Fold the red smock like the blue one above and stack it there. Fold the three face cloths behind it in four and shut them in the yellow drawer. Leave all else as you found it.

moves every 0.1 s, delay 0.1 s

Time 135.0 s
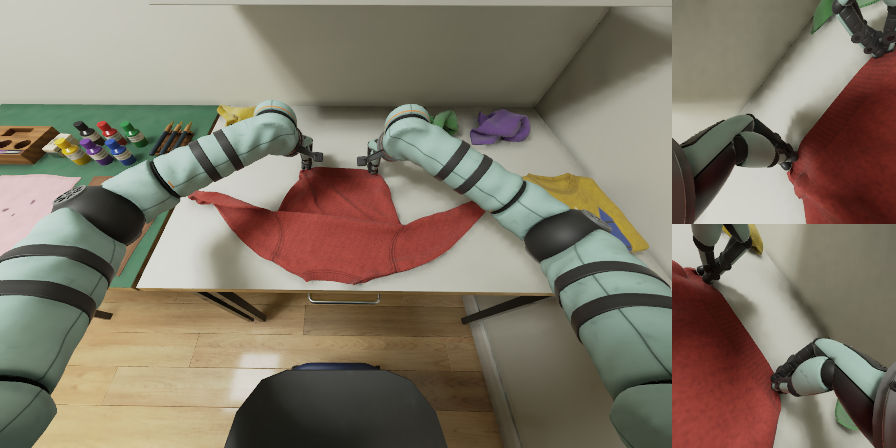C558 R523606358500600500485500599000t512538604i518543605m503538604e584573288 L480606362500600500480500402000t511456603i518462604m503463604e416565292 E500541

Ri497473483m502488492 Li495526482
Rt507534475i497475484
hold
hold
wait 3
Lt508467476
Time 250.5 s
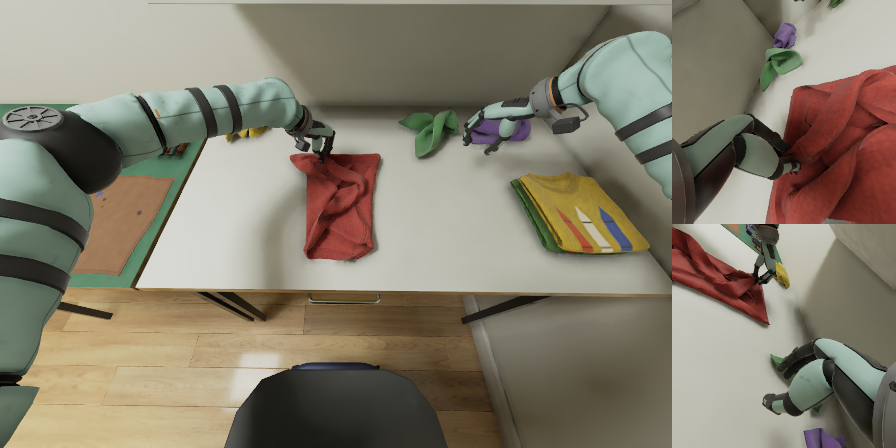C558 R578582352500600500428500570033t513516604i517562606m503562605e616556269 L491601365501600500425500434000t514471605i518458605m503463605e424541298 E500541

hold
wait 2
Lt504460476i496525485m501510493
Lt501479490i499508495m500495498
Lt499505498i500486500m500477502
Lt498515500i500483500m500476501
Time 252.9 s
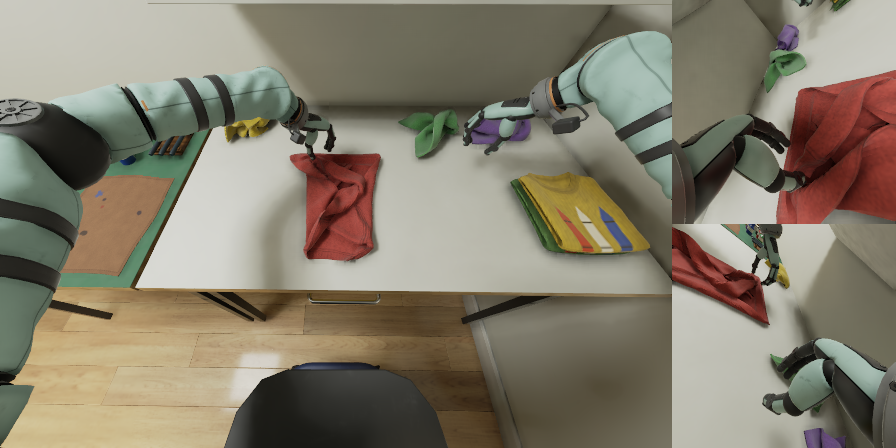C558 R578582352500600500428500570033t513516604i517562606m503562605e616556269 L489595365500600500425500434037t513485604i518436605m503436606e422538297 E500541

L480478500499503500500
L475481500500503500500
L473484499500503500500
L472487499500504500500e488499495
L471490499500505500500e489500496
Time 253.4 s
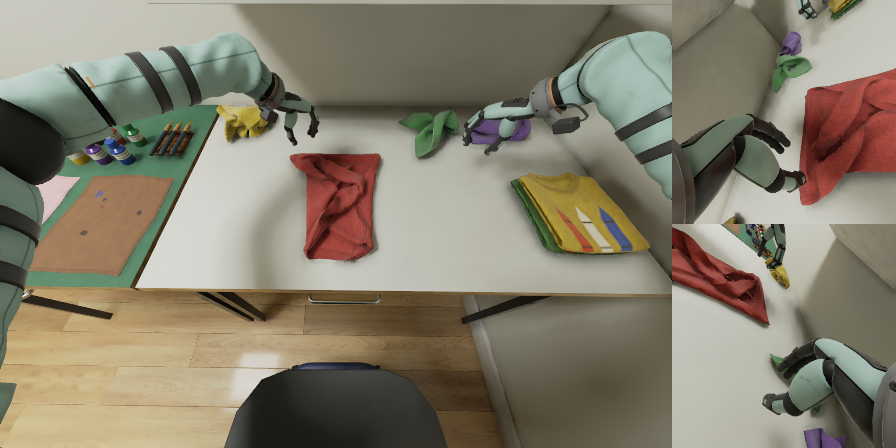C558 R578582352500600500428500570033t513516604i517562606m503562605e616556269 L478585366499600500423500437037t513485604i518436605m503436606e414535294 E500541

L471493499500505500500
L473495499500505500500
L477495499500504500500
L481497498499503500500
L488498498
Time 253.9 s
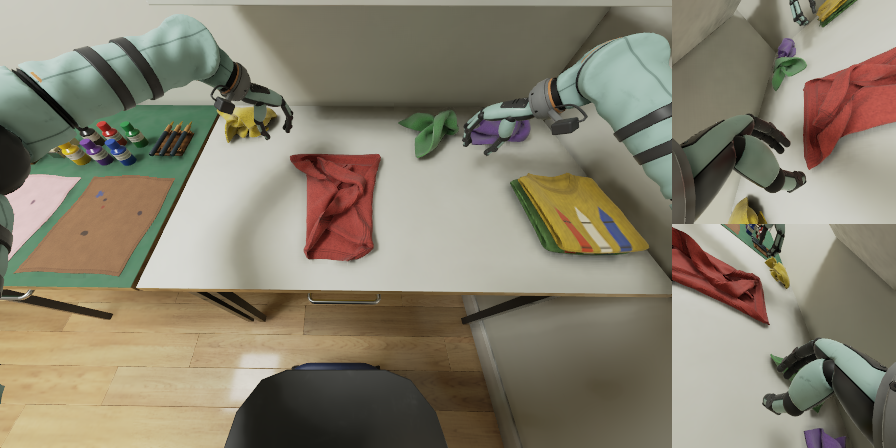C558 R578582352500600500428500570033t513516604i517562606m503562605e616556269 L464582366500600501417500444037t513485604i518436605m503436606e406535291 E500541

L496498499
hold
hold
hold
hold
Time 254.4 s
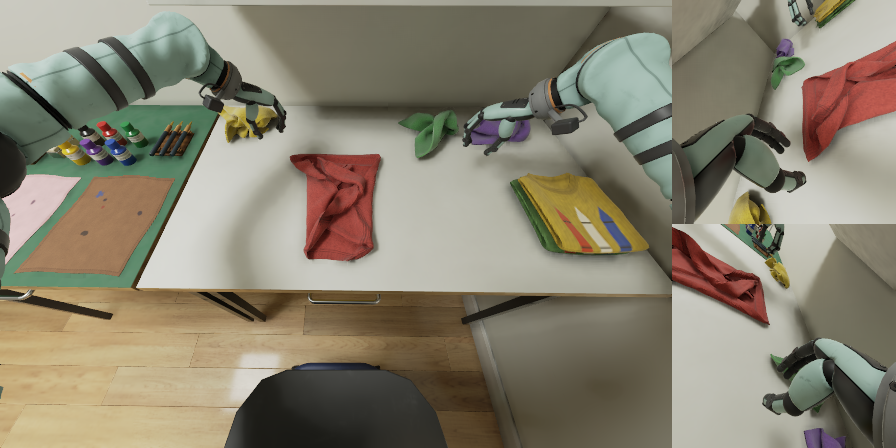C558 R578582352500600500428500570033t513516604i517562606m503562605e616556270 L461582366500600500416500445037t513485604i518436605m503436606e405536291 E500541

L500499498
L501499498
hold
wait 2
L502503500501502498500
L506509502501503497500
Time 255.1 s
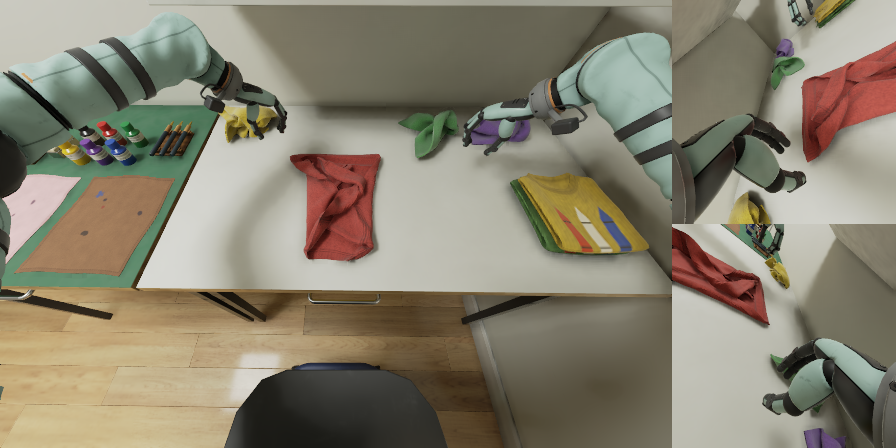C558 R578582352500600500428500570033t513516604i517562606m503562605e616556270 L461582366500600500416500446037t513485604i518436605m503436606e405536291 E500541

L508514504500504496500
L509515504500506494500
L509517504501507493500
L510518504501506494500
L509519504501505495500
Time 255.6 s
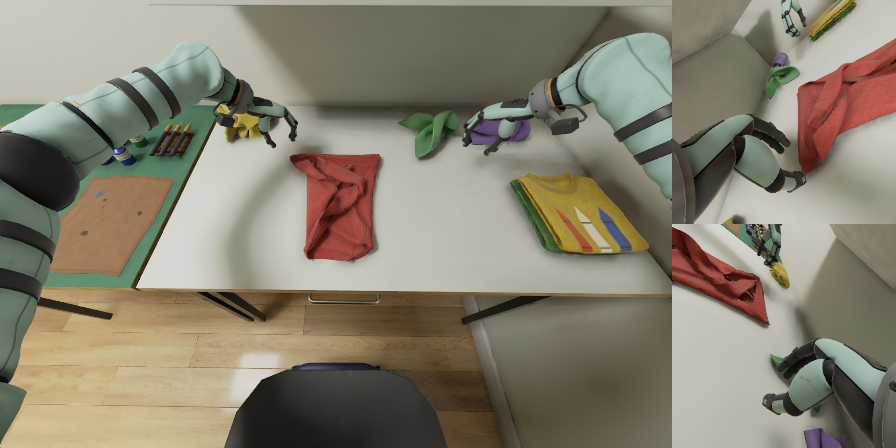C558 R578582352500600500428500570033t513516604i517562606m503562605e616556270 L466591369510599500411509455037t513485604i518436605m503436606e410545293 E500541

L508519503501504496500
L507519502501502497500
L506518501
L504515500
L503513499
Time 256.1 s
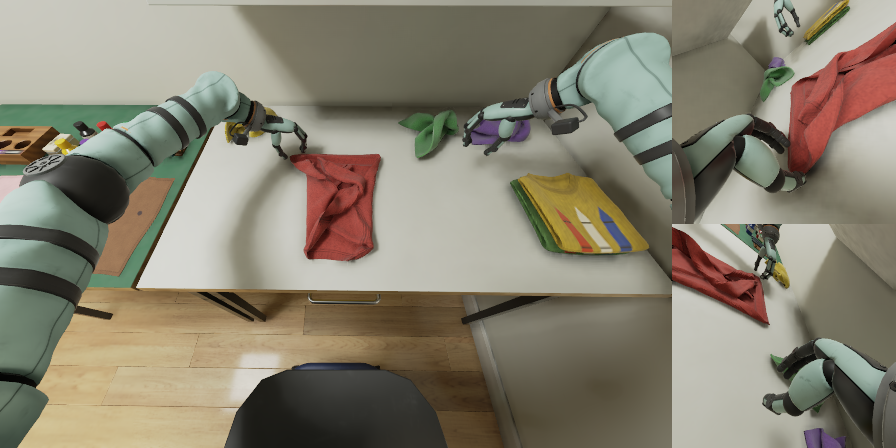C558 R578582352500600500428500570033t513516604i517562606m503562605e616556269 L471602371516599500410514459037t513485604i518436605m503436606e417554295 E500541

L501506499
L500501498
hold
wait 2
L500499498
L500500498
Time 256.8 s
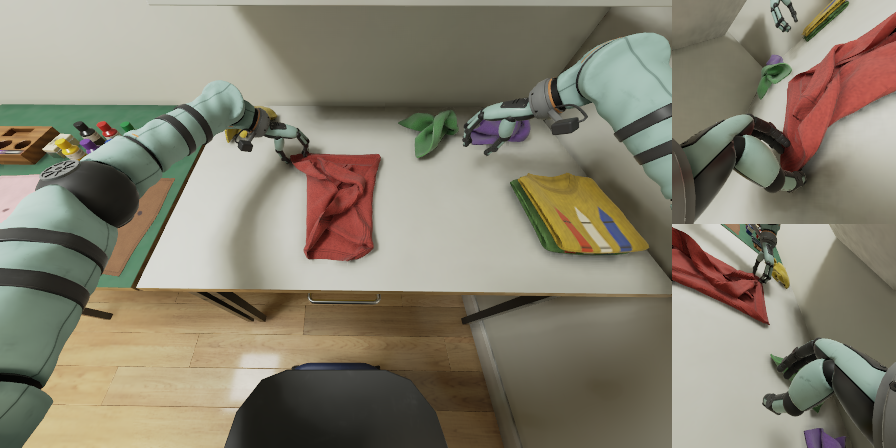C558 R578582352500600500428500570033t513516604i517562606m503562605e616556269 L472606371515599500410514459037t513485604i518436605m503436606e419556295 E500541

L500501498
L500501498
L500501498
L500502498
Lt501499500
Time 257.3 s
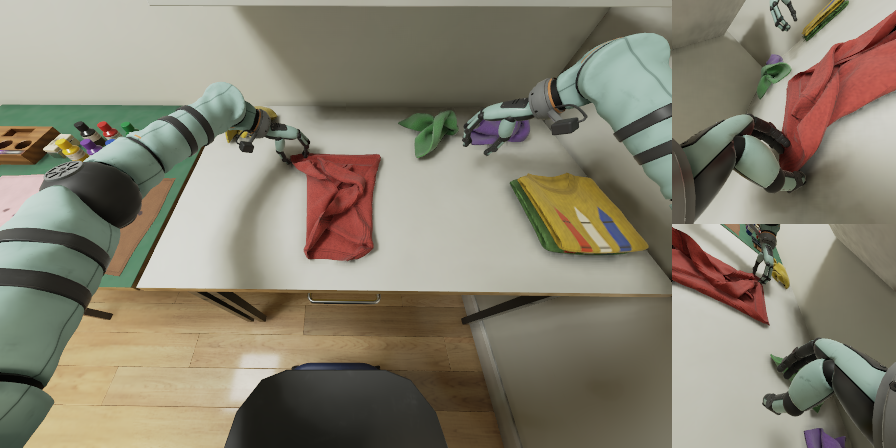C558 R578582353500600500428500570033t513516604i517562606m503562605e616556270 L472606372515599500410514459037t512486604i518436605m503436606e420557296 E500541

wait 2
Lt501495500i500504500m500506499
hold
Li500504500m500505500
Li500504500m500504500
L499501499t500496500i500504500m500504500
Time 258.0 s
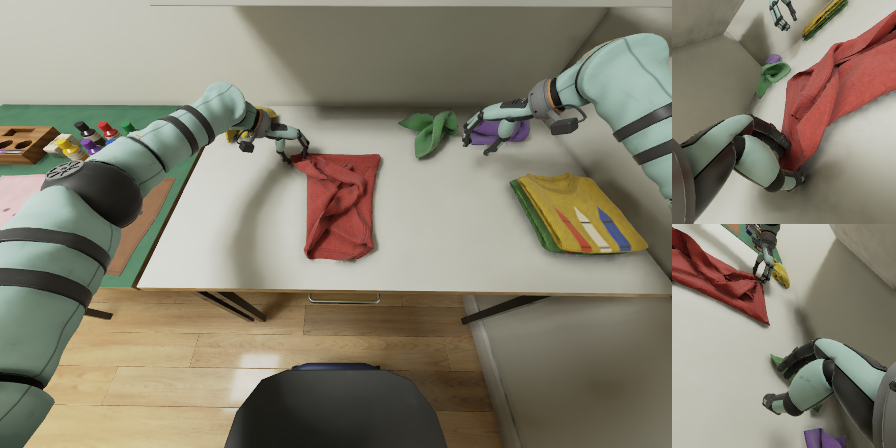C558 R578582353500600500428500570033t513516604i517562606m503562605e616556270 L472606372515599500410514459031t512484604i518440605m503441605e420557296 E500541

Li500504500m500505500
L500501498t500495500i500504500m500505500
Li500504500m500505500
Lt500495500i500504500m500505500
Lt500495500i500504500m500505500
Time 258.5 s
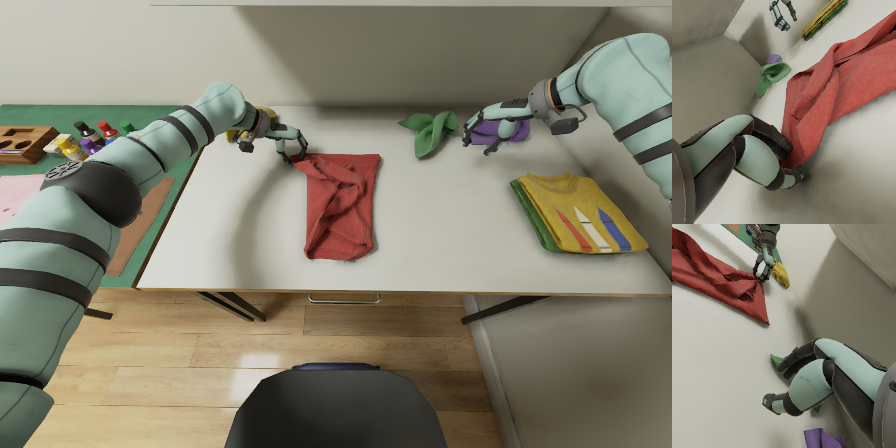C558 R578582353500600500428500570033t513516604i517562606m503562605e616556270 L472606372515599500410514459021t513481604i517446605m503448605e420557296 E500541

Lt500495500i500504500m500505500
Lt500494500i500504500m500505500
Lt500494500i500505500m500505500
Lt500494500i500505500m500505500
Lt500494500i500505500m500505500
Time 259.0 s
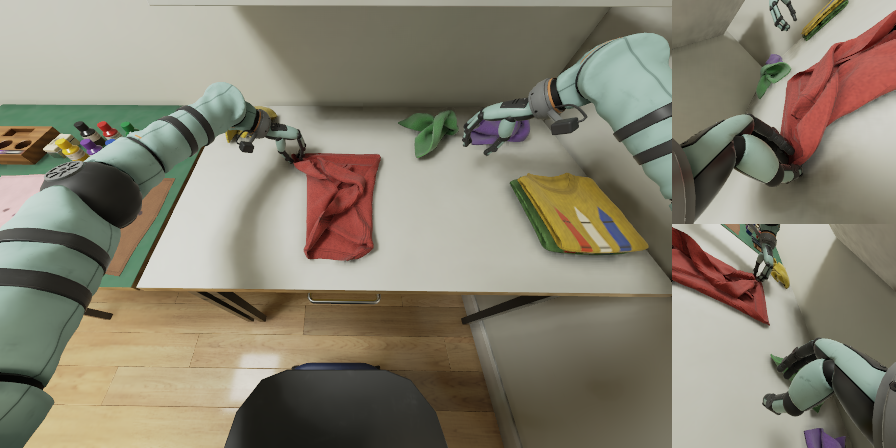C558 R578582353500600500428500570033t513516604i517562606m503562605e616556270 L472606372515599500410514459010t513476605i517451605m503455605e420557296 E500541

Lt500494500i500505500m500505500
L499501498t500494500i500505500m500505500
L499501498t500493500i500505499
Lt500493499i500505498
L499502498t500491499m500501499
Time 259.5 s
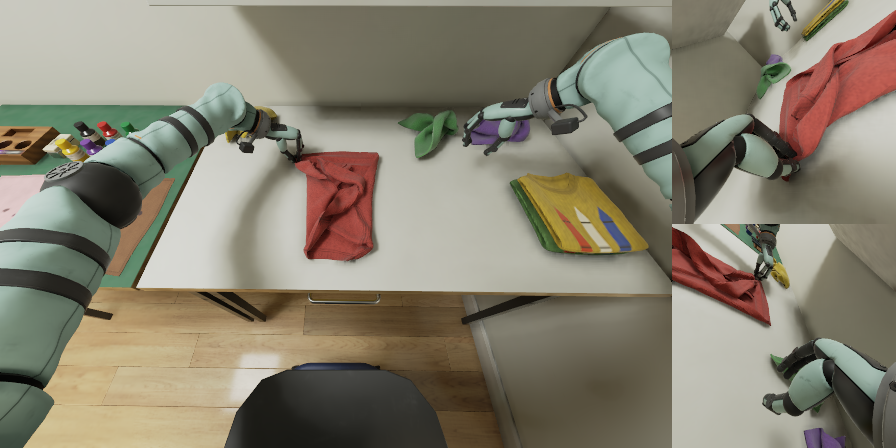C558 R578582353500600500428500570033t513516604i517562606m503562605e616556270 L472606372515599500410514459000t513470606i518457606m503461606e419557296 E500541

Lt501487496i499506498m501504498
Lt503472486i498517492m501510494
Lt506459474i497526484m502515490
Lt507457470i497528481m502516489
Li497527482
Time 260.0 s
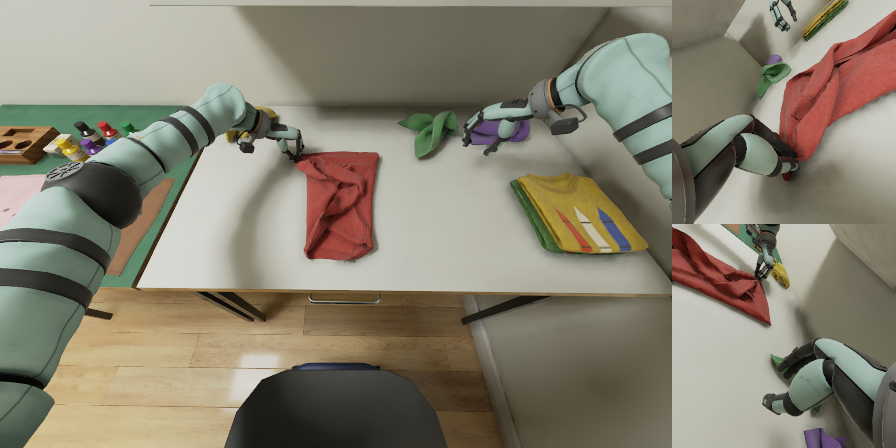C558 R578582353500600500428500570033t513516604i517562606m503562605e616556270 L472607372516599501410514459000t513468605i517459605m504461605e420557296 E500541

hold
Lt506458471m502514491
hold
L498502499t507459472
hold
hold
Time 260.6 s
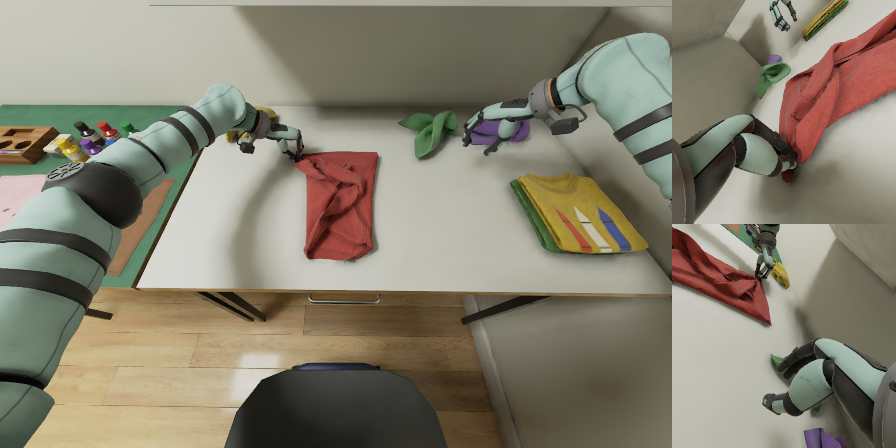C558 R578582353500600500428500570033t513516604i517562606m503562605e616556270 L472607372516599500410514459000t512466605i518458605m503463604e420557296 E500541

L499503498
hold
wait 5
L500496498
L501492498
L503488498
